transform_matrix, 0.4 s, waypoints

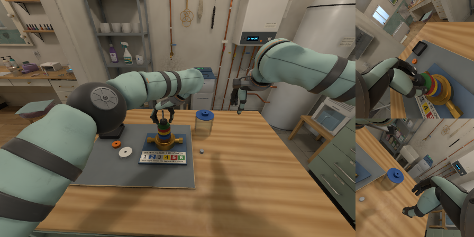R 570 -197 239, 0 0 -100, 100 0 0, 44, tips 12 11 104, 18 67 105, 3 68 105. L 599 70 151, -1 1 -100, -5 -100 -1, 40, tips 16 -14 104, 16 -68 105, 2 -65 105. Base. Head 1 28. Camera 157 1 487, 81 2 -59, 2 -100 0
right matrix: -0.003 1.000 0.000 0.570 1.000 0.003 0.002 -0.197 0.002 0.000 -1.000 0.239; gripper: 0.044; thumb: 0.012 0.011 0.104; index: 0.018 0.067 0.105; middle: 0.003 0.068 0.105
left matrix: 0.999 -0.047 -0.006 0.599 -0.047 -0.999 0.008 0.070 -0.006 -0.008 -1.000 0.151; gripper: 0.040; thumb: 0.016 -0.014 0.104; index: 0.016 -0.068 0.105; middle: 0.002 -0.065 0.105
base: 0.000 0.000 0.000
head: 0.024 0.495

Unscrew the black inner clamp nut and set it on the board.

right matrix: -0.003 1.000 0.001 0.570 1.000 0.003 0.001 -0.198 0.001 0.001 -1.000 0.239; thumb: 0.013 0.011 0.104; index: 0.018 0.068 0.105; middle: 0.003 0.067 0.105
left matrix: 0.899 -0.437 -0.003 0.599 -0.437 -0.899 0.012 0.071 -0.008 -0.010 -1.000 0.150; gripper: 0.039; thumb: 0.013 -0.014 0.104; index: 0.017 -0.065 0.105; middle: 0.003 -0.065 0.105
